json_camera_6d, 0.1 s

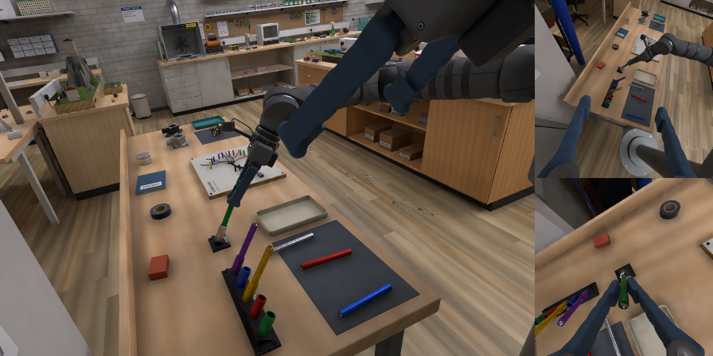R -82 52 787, -46 86 24, -9 -31 95, 12. L 80 -60 298, -27 40 88, 83 -36 42, 124. Camera 524, -10 -88 -47
{"right": {"position": [-0.082, 0.052, 0.787], "rotation": [-0.885, -0.412, -0.215, -0.086, -0.308, 0.947], "gripper": 0.012}, "left": {"position": [0.080, -0.060, 0.298], "rotation": [-0.487, -0.843, 0.230, 0.830, -0.364, 0.422], "gripper": 0.124}}

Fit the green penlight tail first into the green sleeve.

{"right": {"position": [-0.063, 0.005, 0.767], "rotation": [-0.888, -0.408, -0.213, -0.087, -0.306, 0.948], "gripper": 0.000}, "left": {"position": [0.080, -0.060, 0.298], "rotation": [-0.487, -0.842, 0.231, 0.830, -0.364, 0.423], "gripper": 0.124}}
